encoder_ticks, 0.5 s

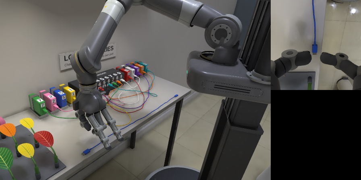R joints 16 70 58 109 124 -62 124, 488 251 89, -6 3 -100, -88 46 7, 15, tips 0 -20 158, 30 125 157, 0 18 160, -30 125 156. Torso joints 868. Base. Camera 223 848 608, 16 -88 -46, -97 -22 8
2235,2840,2704,3285,3454,1343,3458,15,0,-20,158,30,125,157,0,18,160,-30,125,156,868,0,0,2048

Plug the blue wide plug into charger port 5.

2223,2863,2697,3278,3424,1350,3454,15,0,-20,158,30,125,157,0,18,160,-30,126,156,869,0,0,2048
